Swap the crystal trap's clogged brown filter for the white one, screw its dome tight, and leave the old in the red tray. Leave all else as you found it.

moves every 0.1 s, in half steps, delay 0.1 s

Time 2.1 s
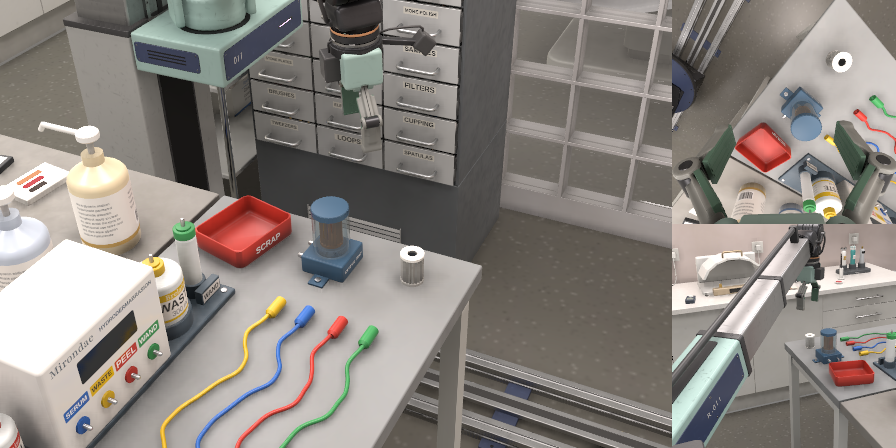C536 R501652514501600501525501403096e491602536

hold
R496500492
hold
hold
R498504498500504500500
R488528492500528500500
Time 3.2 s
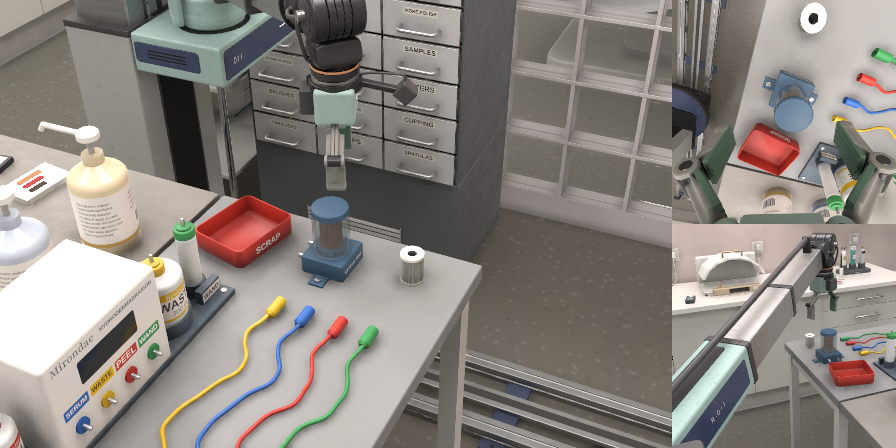C536 R494666507500600500478500402096e485617530

R486584492500584500500
R494556498500556500460
R498530500500532500460
R500512500500514500460
hold
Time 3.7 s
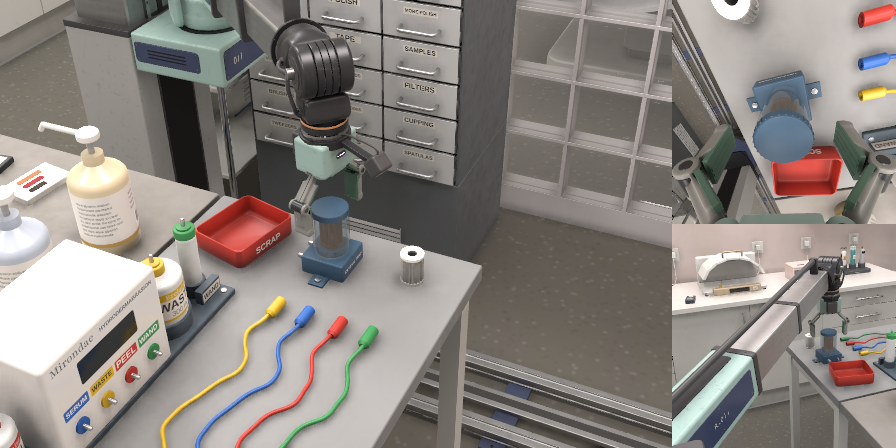C536 R491679505500600500436500423093e483627529

R502502500500502500460
R500500500500500500460
R500502500500500500490
R500502500500500500490
R500502500500492500490
R500502500500450500500
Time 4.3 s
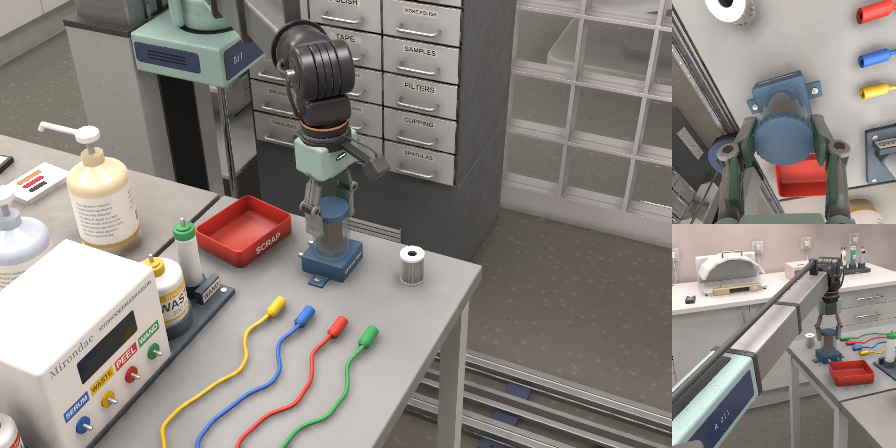C536 R491679505500600500436500424052e483627529

R500502500500402500500
R500502500500360500500
R500502500500340500500
R500502500500332500500
R500502500500330500500
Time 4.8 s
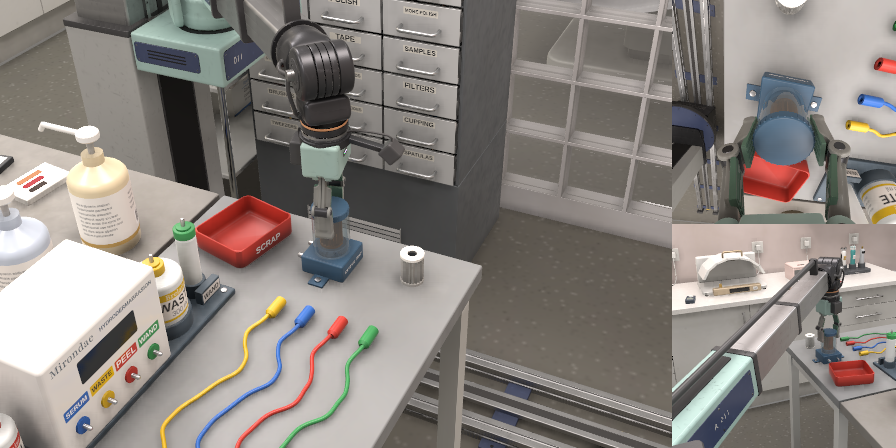C536 R491679505500600500500500400052e483627529

R500502500500330500500
R500502500500330500500
R500502500500330500500
R500502500500330500500
R500502500500330500500
